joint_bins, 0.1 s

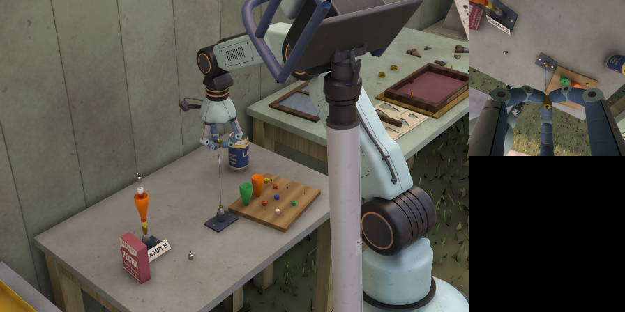R joints 2 28 82 0 64 81, 549 -15 251, 0 0 -100, 12 -99 0, 9, tips 0 -12 132, 11 6 132, -11 6 132. Torso joints 287. Base. Camera -591 917 1119, 65 -56 -52, -66 -75 -2

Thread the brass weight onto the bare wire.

128 129 130 128 125 128 0 128 128 128 128 128 128 128 128 128 128 128 128 128
